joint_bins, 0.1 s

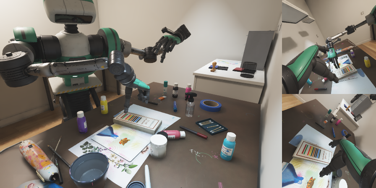R joints 94 11 -80 71 107 -70 -50, 516 115 121, 0 1 -100, -26 97 1, 96, tips 15 -12 123, 23 106 124, 6 106 126, -10 40 66, -21 39 60. L joints 21 71 18 102 136 -82 -40, 435 302 297, 0 -56 -83, -42 75 -51, 96, tips 15 12 123, 24 -106 124, 6 -107 125, -10 -40 66, -21 -39 60. Torso joints 170. Base. Camera 1008 -202 406, -76 53 -37, 57 82 0

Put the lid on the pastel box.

131 137 129 138 126 130 143 255 128 128 128 128 128 128 128 128 128 128 128 128 128 128 128 128 128 128 128 128 128 128 255 128 128 128 128 128 128 128 128 128 128 128 128 128 128 128 128 128 128 128
